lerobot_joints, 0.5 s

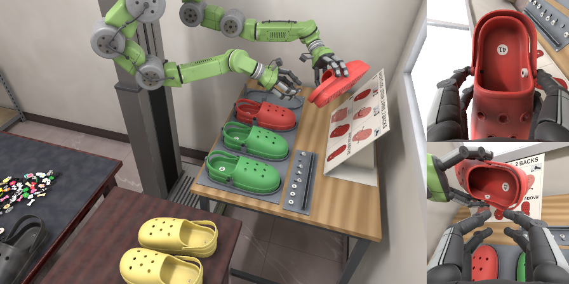R joints -32 -52 78 71 -12 -44 143, 535 14 264, 86 25 -46, 15 -96 -24, 19, tips 18 -18 146, 18 17 146, -18 19 146, -18 -18 146. L joints 7 -8 73 28 82 -76 -49, 666 68 289, 55 -73 -41, -29 29 -91, 111, tips 18 73 145, 18 -54 151, -18 -45 152, -18 62 149. Torso joints 795. Base. Camera 615 -1040 898, -28 70 -66, 94 35 -3
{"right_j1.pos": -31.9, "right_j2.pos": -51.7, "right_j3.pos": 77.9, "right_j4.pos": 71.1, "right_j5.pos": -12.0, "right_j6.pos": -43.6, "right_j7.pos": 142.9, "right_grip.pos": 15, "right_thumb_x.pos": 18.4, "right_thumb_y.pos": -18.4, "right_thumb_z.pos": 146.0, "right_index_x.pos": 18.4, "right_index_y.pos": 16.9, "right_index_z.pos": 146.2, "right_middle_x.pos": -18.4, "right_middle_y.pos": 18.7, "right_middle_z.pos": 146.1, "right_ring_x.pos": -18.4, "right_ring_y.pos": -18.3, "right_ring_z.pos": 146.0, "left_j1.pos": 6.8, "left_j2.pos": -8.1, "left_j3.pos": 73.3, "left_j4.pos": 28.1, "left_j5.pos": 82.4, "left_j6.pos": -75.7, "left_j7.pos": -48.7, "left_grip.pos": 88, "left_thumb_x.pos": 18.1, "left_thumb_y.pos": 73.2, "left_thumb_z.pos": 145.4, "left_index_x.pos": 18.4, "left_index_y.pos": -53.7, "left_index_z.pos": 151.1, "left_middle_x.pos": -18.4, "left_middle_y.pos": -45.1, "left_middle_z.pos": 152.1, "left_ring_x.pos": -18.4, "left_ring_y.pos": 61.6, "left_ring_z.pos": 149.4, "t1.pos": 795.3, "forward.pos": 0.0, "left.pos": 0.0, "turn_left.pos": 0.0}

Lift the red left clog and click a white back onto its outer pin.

{"right_j1.pos": -33.0, "right_j2.pos": -26.6, "right_j3.pos": 62.6, "right_j4.pos": 48.2, "right_j5.pos": -27.2, "right_j6.pos": -54.9, "right_j7.pos": 156.9, "right_grip.pos": 19, "right_thumb_x.pos": 18.4, "right_thumb_y.pos": -20.1, "right_thumb_z.pos": 147.0, "right_index_x.pos": 18.4, "right_index_y.pos": 19.2, "right_index_z.pos": 146.7, "right_middle_x.pos": -18.4, "right_middle_y.pos": 20.7, "right_middle_z.pos": 147.2, "right_ring_x.pos": -18.4, "right_ring_y.pos": -20.1, "right_ring_z.pos": 146.5, "left_j1.pos": 5.9, "left_j2.pos": -16.9, "left_j3.pos": 81.3, "left_j4.pos": 33.6, "left_j5.pos": 68.0, "left_j6.pos": -76.0, "left_j7.pos": -45.4, "left_grip.pos": 76, "left_thumb_x.pos": 18.8, "left_thumb_y.pos": 13.1, "left_thumb_z.pos": 147.0, "left_index_x.pos": 18.4, "left_index_y.pos": 18.2, "left_index_z.pos": 130.2, "left_middle_x.pos": -18.4, "left_middle_y.pos": 18.4, "left_middle_z.pos": 130.2, "left_ring_x.pos": -18.4, "left_ring_y.pos": -16.4, "left_ring_z.pos": 132.3, "t1.pos": 795.4, "forward.pos": -0.1, "left.pos": 0.0, "turn_left.pos": 0.0}
